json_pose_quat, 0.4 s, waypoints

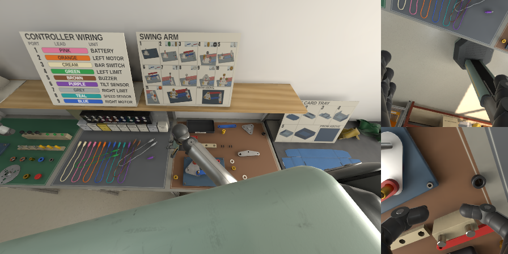R 439 -38 874, -1 0 -100, 61 79 -1, 35, tips 0 -27 129, 23 102 129, 0 25 130, -23 103 129. L 361 429 1378, 0 0 -100, 0 -100 0, 126, tips 0 76 145, 23 -74 147, 0 -74 147, -23 -74 147. Base. Head -13 56. Camera 123 -13 1614, 54 -13 -83, -22 -97 0
{"right": {"position": [0.439, -0.038, 0.874], "rotation": [0.004, -0.325, -0.946, 0.004], "gripper": 0.035, "thumb": [0.000, -0.027, 0.129], "index": [0.023, 0.102, 0.129], "middle": [0.000, 0.025, 0.130], "ring": [-0.023, 0.103, 0.129]}, "left": {"position": [0.361, 0.429, 1.378], "rotation": [0.001, 1.000, 0.000, -0.001], "gripper": 0.126, "thumb": [0.000, 0.076, 0.145], "index": [0.023, -0.074, 0.147], "middle": [0.000, -0.074, 0.147], "ring": [-0.023, -0.074, 0.147]}, "base": [0.000, 0.000, 0.000], "head": [-0.227, 0.976]}

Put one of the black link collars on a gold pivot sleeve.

{"right": {"position": [0.474, 0.015, 0.809], "rotation": [-0.001, -0.294, -0.956, 0.002], "thumb": [0.000, -0.027, 0.128], "middle": [0.000, 0.026, 0.130], "ring": [-0.023, 0.102, 0.129]}, "left": {"position": [0.361, 0.429, 1.379], "rotation": [0.000, 1.000, 0.000, -0.001]}, "head": [-0.225, 0.976]}
